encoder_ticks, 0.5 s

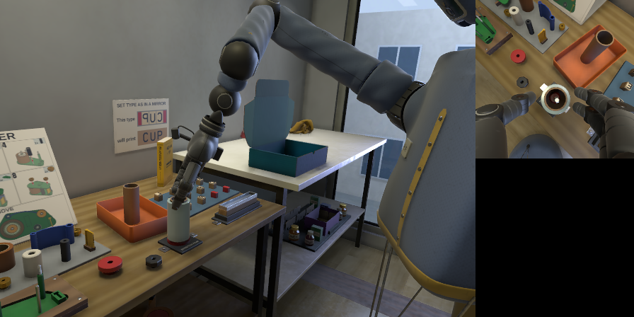R joints 122 22 -115 124 -64 -6 -91, 697 2 137, 39 7 -92, 19 -98 0, 69, tips 0 -46 176, 15 45 178, -15 45 178. Torso joints 478. Camera 460 765 438, 12 -96 -25, -99 -14 5
3433,2297,744,3455,1324,1985,1010,69,0,-46,176,15,45,178,-15,45,178,478

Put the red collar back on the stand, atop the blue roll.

3430,2225,765,3301,1306,2146,919,65,0,-45,176,15,43,177,-15,43,178,477
